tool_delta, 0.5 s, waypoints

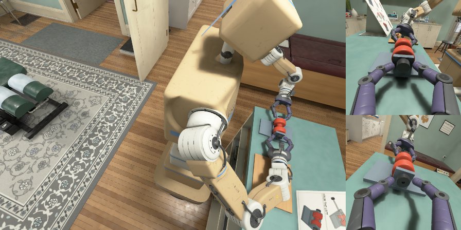R 560 746 375, 44 21 87, 87 -32 -37, 36, tips 0 -27 146, 0 26 146. L 615 746 505, -39 20 -90, -92 -12 38, 36, tips 0 27 146, 0 -26 147. Base. Camera 1656, 2 82 57, 100 -2 0

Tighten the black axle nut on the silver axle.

R500500500484500432501t500500500i500500500 L500500500484498432500t500500500i500500500 B500500500
